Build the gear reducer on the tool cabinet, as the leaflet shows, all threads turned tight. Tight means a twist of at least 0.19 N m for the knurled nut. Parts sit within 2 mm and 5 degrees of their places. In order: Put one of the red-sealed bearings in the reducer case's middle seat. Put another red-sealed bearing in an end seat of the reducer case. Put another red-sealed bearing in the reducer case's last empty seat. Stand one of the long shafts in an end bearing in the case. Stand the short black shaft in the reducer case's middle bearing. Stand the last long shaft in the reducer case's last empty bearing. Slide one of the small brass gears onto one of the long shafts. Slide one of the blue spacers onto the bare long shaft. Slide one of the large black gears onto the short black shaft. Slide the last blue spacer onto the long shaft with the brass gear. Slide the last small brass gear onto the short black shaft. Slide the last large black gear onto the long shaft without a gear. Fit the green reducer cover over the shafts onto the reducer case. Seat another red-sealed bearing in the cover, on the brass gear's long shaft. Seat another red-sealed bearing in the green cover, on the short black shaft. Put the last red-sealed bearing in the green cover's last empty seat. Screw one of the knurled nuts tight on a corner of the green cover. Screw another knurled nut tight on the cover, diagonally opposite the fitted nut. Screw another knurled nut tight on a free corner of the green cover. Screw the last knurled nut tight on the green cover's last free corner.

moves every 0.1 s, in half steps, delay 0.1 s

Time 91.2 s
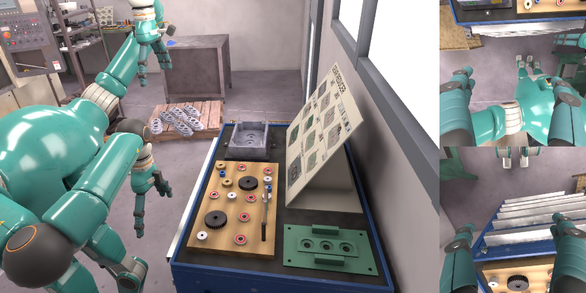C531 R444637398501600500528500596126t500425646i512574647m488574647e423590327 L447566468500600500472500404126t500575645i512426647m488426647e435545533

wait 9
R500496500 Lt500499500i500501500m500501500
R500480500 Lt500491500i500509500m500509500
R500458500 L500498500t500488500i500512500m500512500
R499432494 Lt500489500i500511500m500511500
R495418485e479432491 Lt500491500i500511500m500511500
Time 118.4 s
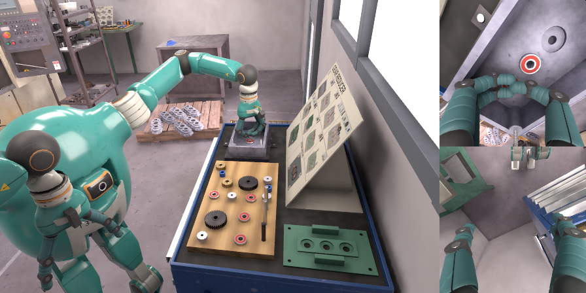C531 R423616349500600500559500581126t500425646i512574647m488574647e369577300 L517640492501600500411501454000t500504625i512496626m488496626e459581540

L490412479500490500500t500509504i500492503m500492503
L479426451500480500500t500516503i500484502m500484502
L471456427502468501500t500519502i500482502m500482502
L468480413501462503500
L465494411499460502500
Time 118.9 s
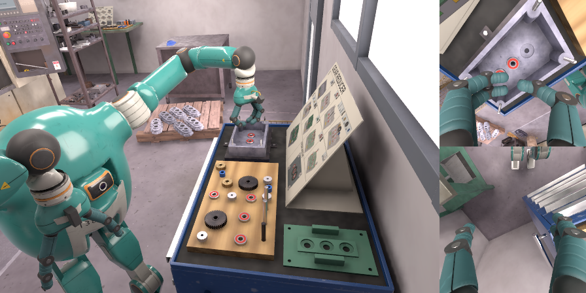C531 R423616349501600500559500581126t500425646i512574647m488574647e369577300 L513624482501600500419501442018t500519629i512483630m488483630e463578536

L465500411500460500500
L464504412500462500500
L465506411499462502500
L467506412499460502500
L467504412500460500500e541472443
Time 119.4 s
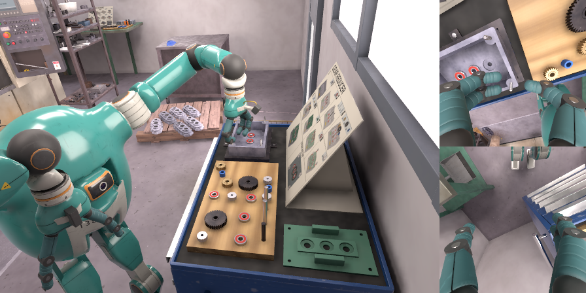C531 R423616349500600500559500581126t500425646i512574647m488574647e370577300 L504623457500600501445501417034t500527629i512475631m488475631e474573526

L466504413498460499500
L467502412498460499500
L465506411499460502500
L465504411499460502500
L467504412500462500500e527470418
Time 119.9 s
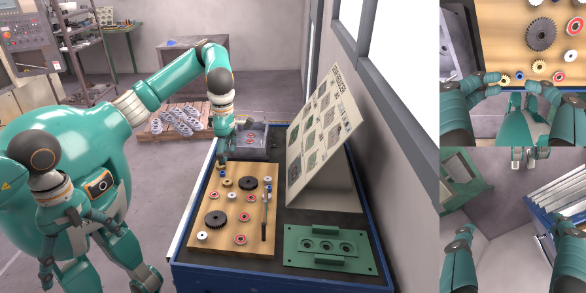C531 R423616349500600500559500581126t500425646i512574647m488574647e369577300 L494624433500600501479501402034t500527629i512475631m488475631e485566508

L467508414500462500500
L470514421498464499500
L478524443497474501500
L487528468497486501500
L496522488499494502500
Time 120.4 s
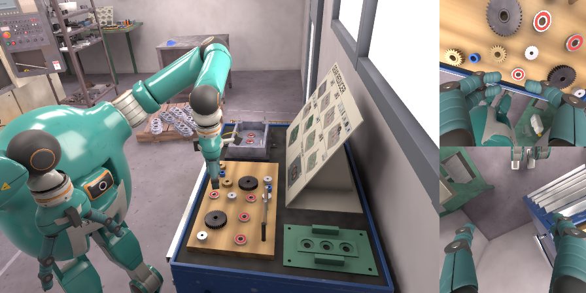C531 R423616349500600500559500581126t500425646i512574647m488574647e369577300 L486628412501600501511501401034t500527629i512475631m488475631e491561486

L499508497500498500500
hold
hold
hold
hold
hold
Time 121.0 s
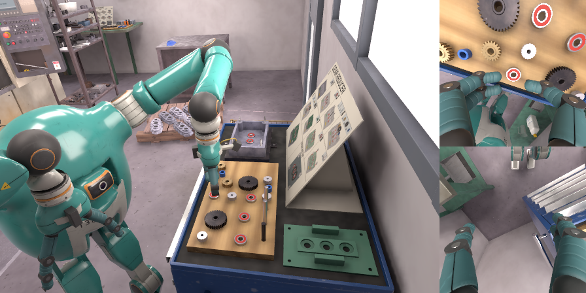C531 R423616349500600500559500581126t500425646i512574647m488574647e369577300 L485630410500600500514500401034t500527629i512475631m488475631e492561484

L499520497
L499538497
L499540497
L501530498
L500518500
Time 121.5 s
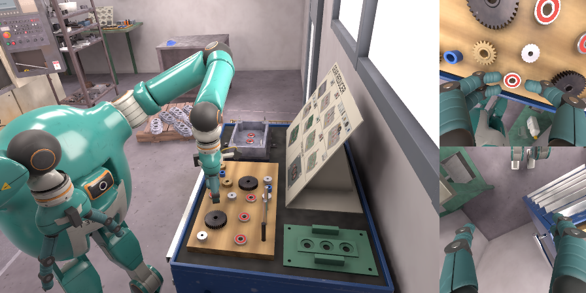C531 R423616349500600500559500581126t500425646i512574647m488574647e369577300 L485637410500600500513500401034t500527629i512475631m488475631e493563483

hold
hold
Lt500493500i500505500m500504500
Lm500505500
Li500505500m500505500
Lt500497500i500506500m500505500
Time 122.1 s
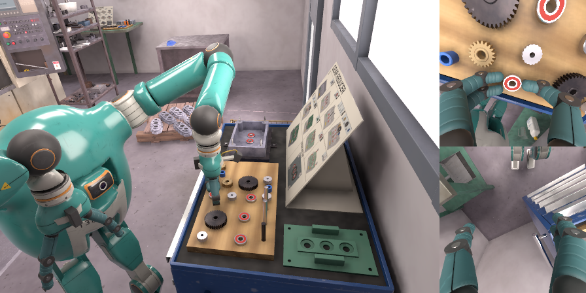C531 R423616349500600500559500581126t500425646i512574647m488574647e369577300 L485639410500600500513500401025t500521629i512479631m488479631e493564483

Li500506500m500505500
Lt500503500i500506500m500501500
Lt500500499i500502499m500502499
Lt500495497i500503497m500504498
Lt500493496i500503497m500505497
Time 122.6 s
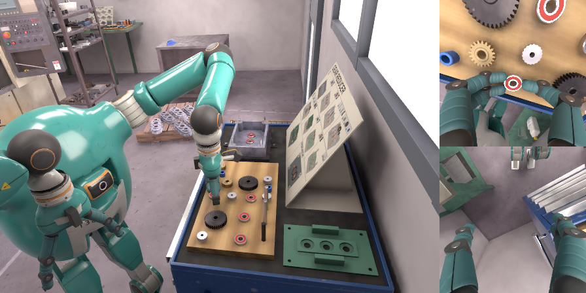C531 R423616349500600500559500581126t500425646i512574647m488574647e369577300 L485639410500600500514500401022t500522629i512484631m488482631e493564483

Lt500495498i500503498m500504498
Lt500495498i500504498
Lm500505498
Lt500493497i500506497m500507497
Lt500492497
hold
L499498502i500507497m500508497
L503482507499494502500e492488512
L507464514499486502500
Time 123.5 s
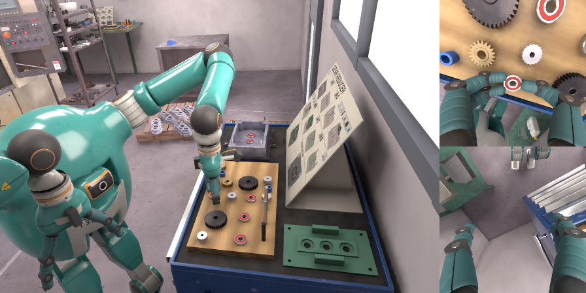C531 R423616349500600500559500581126t500425646i512574647m488574647e369577300 L485638410500600500514500401021t500521629i512483631m488482631e493564483

L521458542502462501500t500491496m500508496
L533462571503436502500
L539472587502420504500
L541480591501414506500t500490495i500508497m500508496
L543484592501414506500
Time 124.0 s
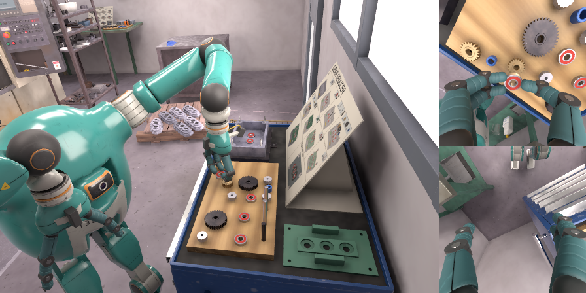C531 R423616349501600500559500581126t500425646i512574647m488574647e369577300 L492629423498600500554501416021t500521630i512483631m488482631e488563498

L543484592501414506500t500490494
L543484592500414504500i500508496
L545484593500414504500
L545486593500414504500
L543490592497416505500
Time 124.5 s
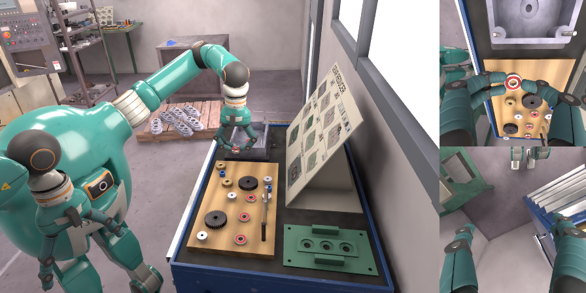C531 R423616349501600500559500581126t500425646i512574647m488574647e369577300 L504625449494600496598505482020t500521630i512483631m488482631e478570521

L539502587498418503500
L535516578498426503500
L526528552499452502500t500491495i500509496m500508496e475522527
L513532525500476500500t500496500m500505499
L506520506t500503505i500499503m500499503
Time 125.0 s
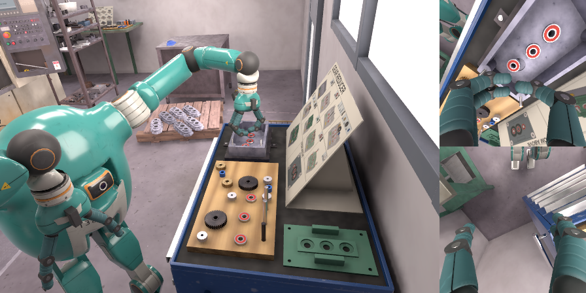C531 R423616349501600500559500581126t500425646i512574647m488574647e369577300 L513627470495599490587509548004t500511624i512491627m488490627e467577533

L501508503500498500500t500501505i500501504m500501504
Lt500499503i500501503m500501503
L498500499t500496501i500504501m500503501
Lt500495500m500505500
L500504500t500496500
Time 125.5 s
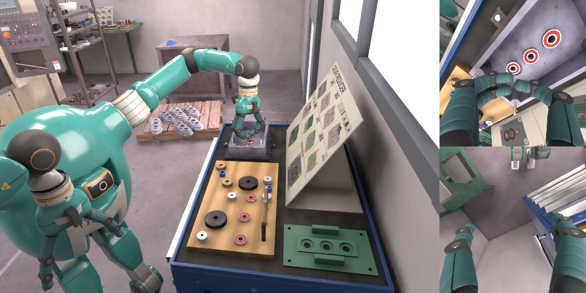C531 R423616349500600500559500581126t500425646i512574647m488574647e369577300 L514629471496599489585509551000t500510629i512493631m488492630e467578534

L498516503507502500500t500499500m500501500
L497528505513502501500t500496498i500504498m500503498
L498534503513504501500t500493495i500507496m500506496
L498532503512504500500t500492495i500508496m500507496
L498526503509502501500t500495497i500505498m500504498
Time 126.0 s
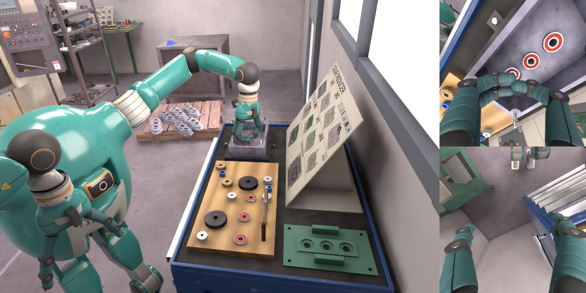C531 R423616349500600500559500581126t500425646i512574647m488574647e369577300 L513635472495600496586506550000t500505628i512497630m488496629e468577532

L499518502t500499500i500501500m500501500
L501510498t500501501i500499500m500499501
L504506498499500497500
L504504498
L504504500
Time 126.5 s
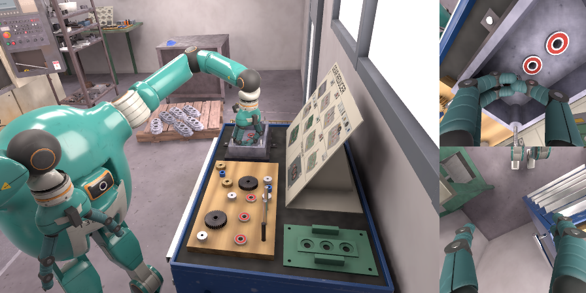C531 R423616349500600500559500581126t500425646i512574647m488574647e369577300 L514639472495600500587504550000t500506628i512497629m488496630e470577531

L506504499499500497500i500500501
L504504498
L503504499
hold
L500504500i500500501
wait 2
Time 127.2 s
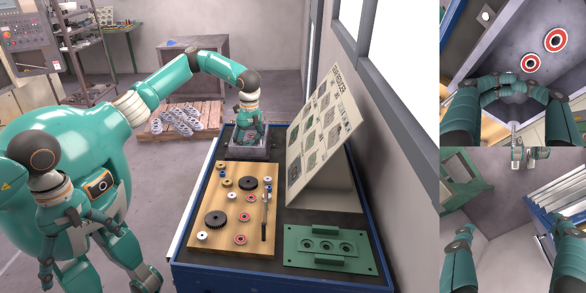C531 R423616349500600500559500581126t500425646i512574647m488574647e369577300 L515639472497600500587502550000t500506628i512498629m488496630e470577531

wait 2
L500482500
L499458502498500499500
L496434502493498496500
L493420503491496496500
L493430503492498497500
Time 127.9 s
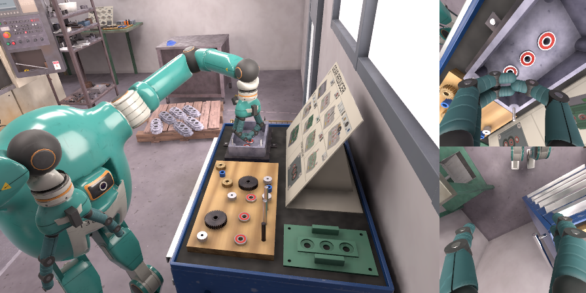C531 R423616349500600500559500581126t500425646i512574647m488574647e369577300 L514629472499600497586502551000t500506629i512497630m488496630e468577532

L496452502497498498500
L500476500
L500492500500500500500
L500500500
hold
hold
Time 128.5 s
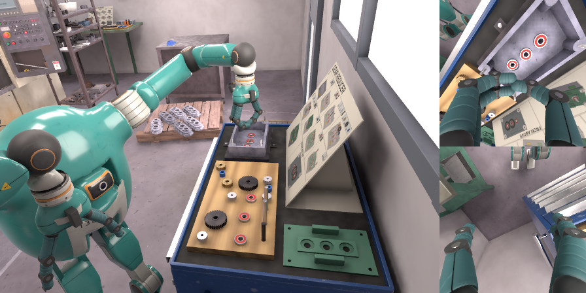C531 R423616349500600500559500581126t500425646i512574647m488574647e369577300 L513620472500600494586503551000t500506629i512497630m488496630e467577533

Lt500505504i500493506m500494506
Lt500525517i500471518m500471518
Lt500547521i500450520m500446519
Lt500560512i500445512m500440511
Lt500544502i500458501m500456500
Lt500525497i500476496m500477496
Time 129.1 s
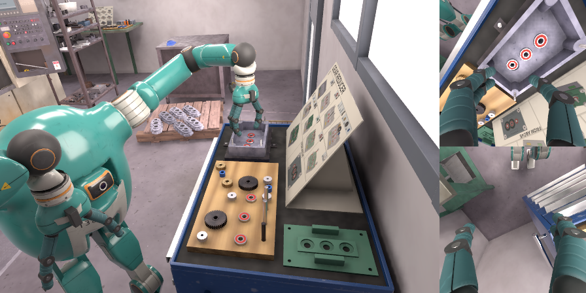C531 R423616349500600500559500581126t500425646i512574647m488574647e369577300 L513620472500600494586503551078t500547650i512454651m488451651e467577533

Lt500511497i500485496m500490497
hold
Lt500503499
hold
Lt500496500i500504500m500504500
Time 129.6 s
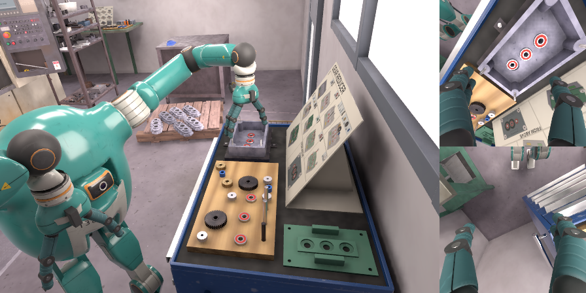C531 R423616349500600500559500581126t500425646i512574647m488574647e369577300 L513620472500600494586503551126t500574646i512427647m488427647e467577533

L500498500t500488500i500512500m500512500
Li500512500
Lt500490499i500511499m500511499
L500502500497500501500t500493500i500511500m500511500
Lt500494500i500512500m500511500
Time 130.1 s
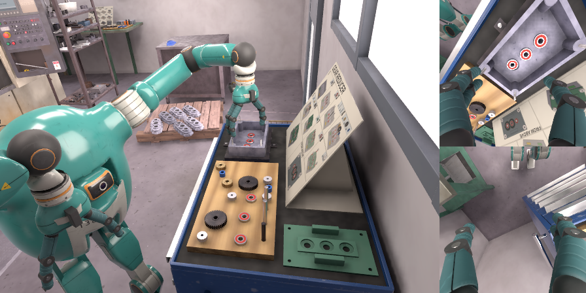C531 R423616349500600500559500581126t500425646i512574647m488574647e369577300 L513619472500600494586503551103t500561646i512441647m488441647e467577533

L500502500t500495500i500512500m500512500
L500502500t500494500i500512500m500511500
L500504500t500493500i500512500m500512500
Lt500492500i500512500m500512500
L500502500t500491500i500512500m500512500
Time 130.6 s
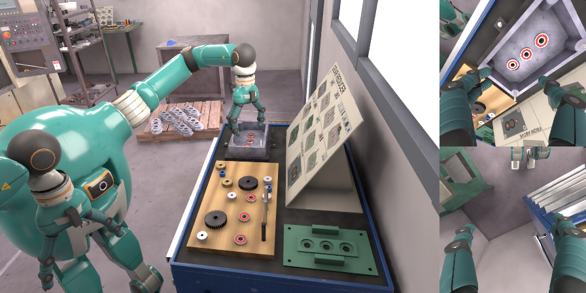C531 R423616349500600500559500581126t500425646i512574647m488574647e369577300 L513620472500600493586504551077t500552646i512458647m488457647e467577533

L500502500t500491500i500512500m500512500
Lt500491500i500512500m500512500
L500502500t500491500i500505500m500505500
Lt500489500i500505500m500505500
L500504500t500488500m500503500
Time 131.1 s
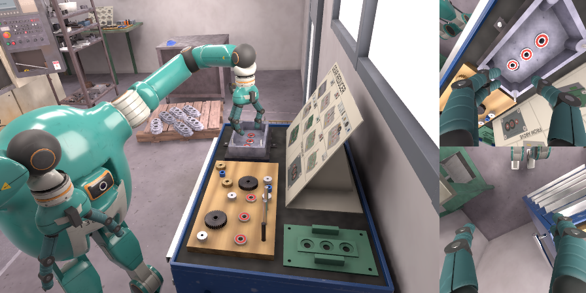C531 R423616349500600500559500581126t500425646i512574647m488574647e369577300 L513621472500600493586504551050t500539646i512472647m488472647e467577534

Lt500495500i500501500m500502500
L500504500t500497499i500504499m500505499
L500504500t500496500i500501500m500501500
L500504500t500496499i500502499m500502499
L500504500t500493498i500504499m500503499
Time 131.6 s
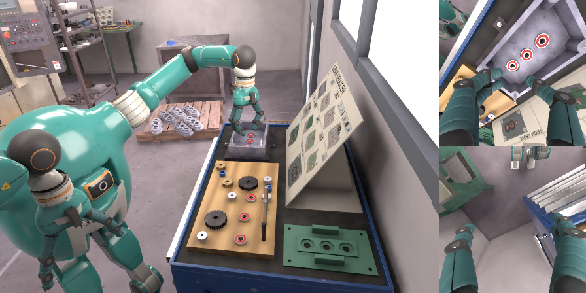C531 R423616349500600500559500581126t500425646i512574647m488574647e369577300 L513622472500600493586504551036t500529646i512476646m488476646e466577534

L500506500t500499500i500500501m500499500
L500508500t500499501i500498501
L500508500
L500508500
L500510500
